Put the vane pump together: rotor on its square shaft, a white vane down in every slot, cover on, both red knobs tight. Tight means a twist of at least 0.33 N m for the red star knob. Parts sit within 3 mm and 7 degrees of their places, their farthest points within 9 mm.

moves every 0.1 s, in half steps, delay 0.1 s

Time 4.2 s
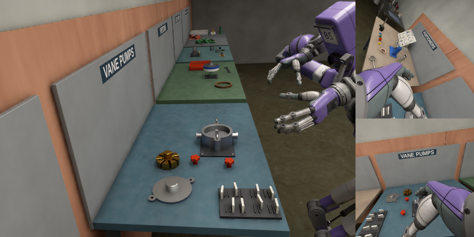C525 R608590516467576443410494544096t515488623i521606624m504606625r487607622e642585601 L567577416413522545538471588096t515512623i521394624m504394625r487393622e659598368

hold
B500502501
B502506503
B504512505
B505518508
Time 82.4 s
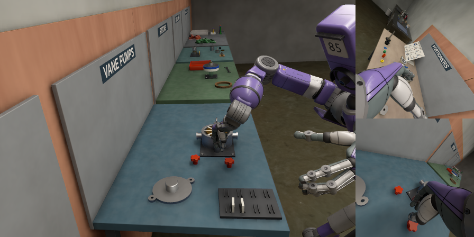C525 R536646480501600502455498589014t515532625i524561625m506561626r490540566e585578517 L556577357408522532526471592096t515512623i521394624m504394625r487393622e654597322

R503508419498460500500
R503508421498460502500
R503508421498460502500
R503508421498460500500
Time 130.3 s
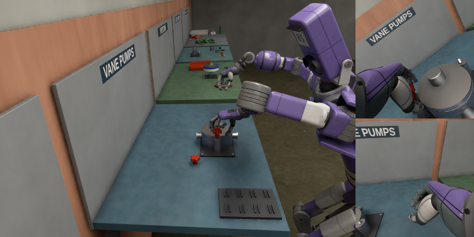C525 R561628619472582450413499548014t515532624i523561625m507561625r490541566e667603612 L544649527466594507592534479055t515487624i524419626m507415626r490460566e558581455

L545500471m499507499e504488499
L524500453
L501500443m497507498
L483504441m498501500
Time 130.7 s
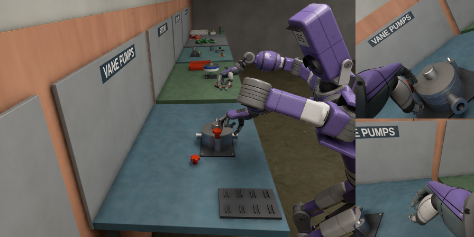C525 R561628619472582450413499548014t515532624i523561625m507561625r490541566e667603612 L552648523466594508591535478050t515487624i524420626m508425624r490460566e559579452

L476506445m498495501
L460506459m498495502
L447502475i500492500m499496501
L443504501i501488500m501497500
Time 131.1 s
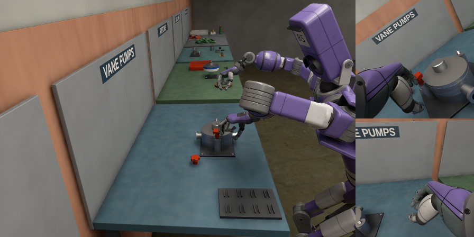C525 R561628619472582450412499548014t515532624i523561625m507561625r490541566e667603611 L548649513466594508591535478046t515487624i523431625m505422625r490460566e558579442

L447504530i502483501m501498500
L468502549i503485501
L487500553i503492500
L497498532i501501500
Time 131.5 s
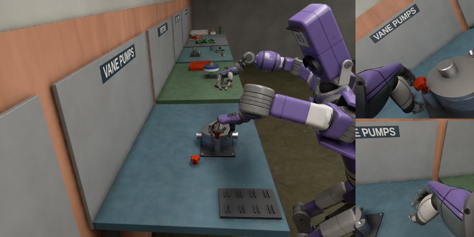C525 R561628619472582450413499548014t515532624i523561625m507561625r490541566e667603612 L539649519466594508592534479055t515487624i524414625m506419625r490460566e557581446

L496500512i499505500
Li499506500
hold
Li500502500
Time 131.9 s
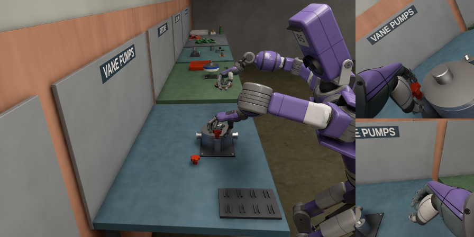C525 R561628619472582450413499548014t515532624i523561625m507561625r490541566e667603612 L539649522466594508592534479053t515487624i524419625m506419625r490460566e557581447

hold
L500500498
L505498497
L510498500
L514498516
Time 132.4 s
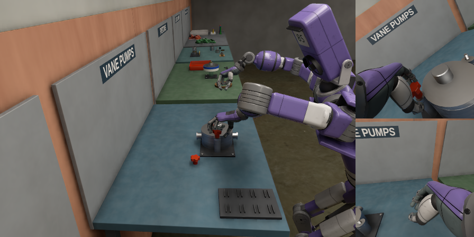C525 R561628619472582450412499548014t515532624i523561625m507561625r490541566e667603612 L540649521466594508592535479053t515487624i524420625m506419625r490460566e557581447

L519500533500502498500
L533500536
L547500522m501504499
L553500497m501506499
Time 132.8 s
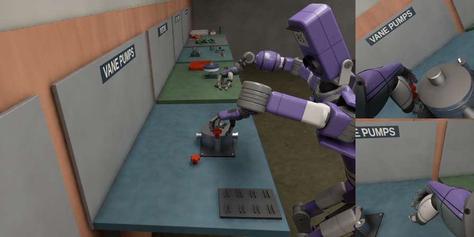C525 R561628619472582450413499548014t515532624i523561625m507561625r490541566e667603612 L544649527467594508592534479055t515487624i524420625m506414626r490460566e558581454

L545500471m500508499e504492501
L524500451m498509499e502490478
L501502441m497508499e499490459
L484504439
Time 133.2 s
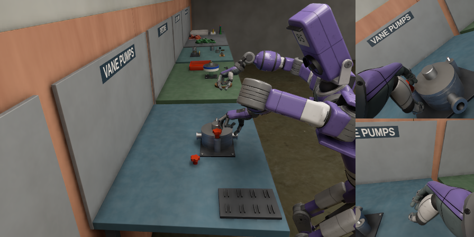C525 R561628619472582450413499548014t515532624i523561625m507561625r490541566e667603612 L552648522467594509591534477050t515487624i524420625m509425624r490460566e558579451

L474506447m498497501
L458504461m498497501
L447504479i499492501m499496501
L444504509i500488501
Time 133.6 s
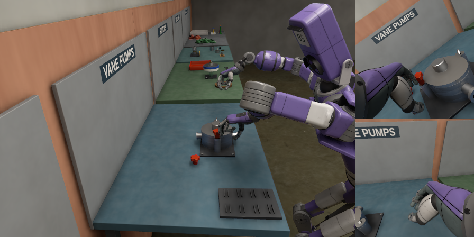C525 R561628619472582450412499548014t515532624i523561625m507561625r490541566e667603611 L547649513467594508591534478046t515487624i523430624m506423625r490460566e558579440

L454504535i502485501m501497500
L476502551i502488500
L499500555i502494500
L512498551i501502500
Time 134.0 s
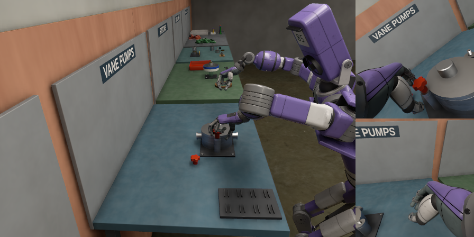C525 R561628619472582450413499548014t515532624i523561625m507561625r490541566e667603612 L540649519467594508592534479055t515487624i523414625m506419625r490460566e557580446

L521500544i500505500
L536500530i500506500m500503500
L548500514
L551500488m500506499
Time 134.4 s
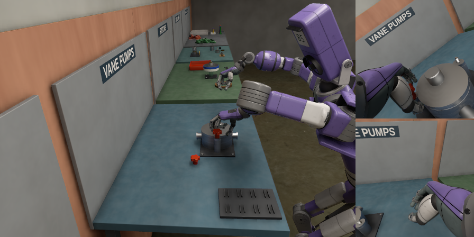C525 R561628619472582450413499548014t515532624i523561625m507561625r490541566e667603612 L545649527467594508592534479056t515487624i524419625m507414626r490460566e558581455

L540500464m499508499
L519500448m498509498
L496502441m496506499
L479504442m498500500e499490447
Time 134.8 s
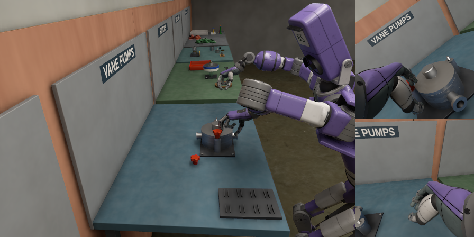C525 R561628619472582450413499548014t515532624i523561625m507561625r490541566e667603612 L552649522467594509591534477049t515487624i524420625m508426624r490460566e558580450

L470506448m498496501
L454504462m499496501
L443502475i499490501m500496501
L455492489i500487501
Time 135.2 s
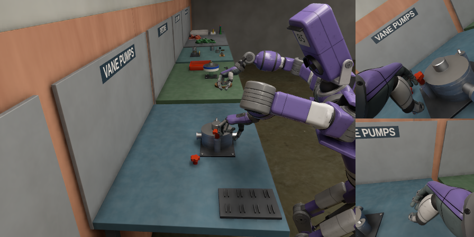C525 R561628618472582450412499548014t515532624i523561625m507561625r490541566e667603611 L546649512467594508591534478046t515487624i523430624m505422625r490460566e558579440

L476482500i501487501
L490474509499494494500i501496500
L492474515498488486500i501502500
L488480522498482477500
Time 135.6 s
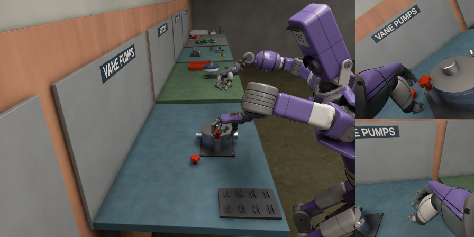C525 R561628619472582450413499548014t515532624i523561625m507561625r490541566e667603612 L542645513470595507593531481054t515487624i524416625m506420625r490460566e559577439

L485488528496478473500i500503500
L485490532497476469500
L485490532497478469500
L488490526498482473500
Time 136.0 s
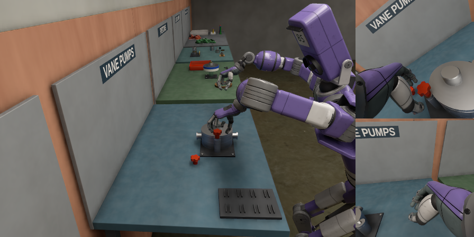C525 R561628619472582450413499548014t515532624i523561625m507561625r490541566e667603612 L539643518488599502599512495052t515487624i524419625m506420625r490460566e559576445

L491492521499482482500
L494496511500466490500
L497500504501444496500
L500500502500422500500
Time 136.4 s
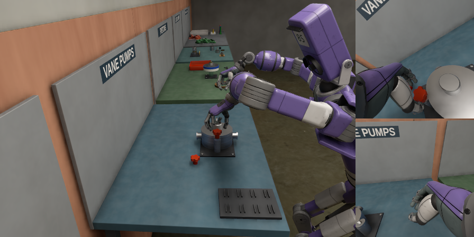C525 R561628619472582450413499548014t515532624i523561625m507561625r490541566e667603612 L538642522500600500599500516052t515487624i524419625m506420625r490460566e559577453

L500500502500412502500e514508577
L500500502500406502500
L498500500500406500500e524502577
L498500500500420500500
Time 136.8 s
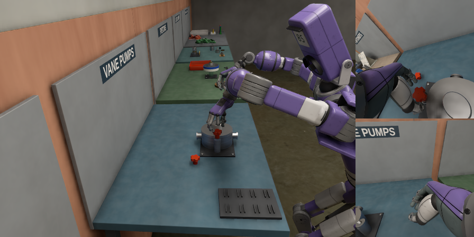C525 R561628619472582450413499548014t515532624i523561625m507561625r490541566e667603612 L538642522500600501571500571052t515487624i524419625m506420625r490460566e563579468

L500498502500438500500
L500502500498464500500
L500502500498484500500
L500500498500496500500
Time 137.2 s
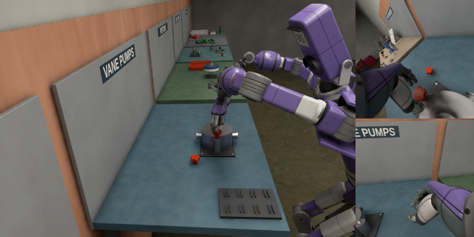C525 R561628619472582450413499548014t515532624i523561625m507561625r490541566e667603612 L538642522500600500539500592052t515487624i524419625m506420625r490460566e565581475

hold
L498500500
hold
L500500502500504500500
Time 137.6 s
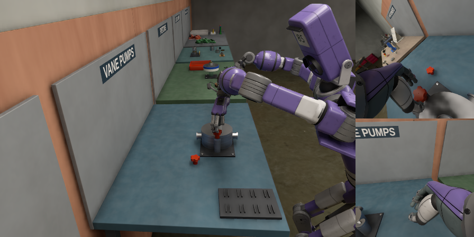C525 R561628619472582450413499548014t515532624i523561625m507561625r490541566e667603612 L538642522500600500538500592052t515487624i524419625m506420625r490460566e565581474

L500500500500526500500e504476488
L500498500500548500500
L500498498500560500500
L500502498500560500500
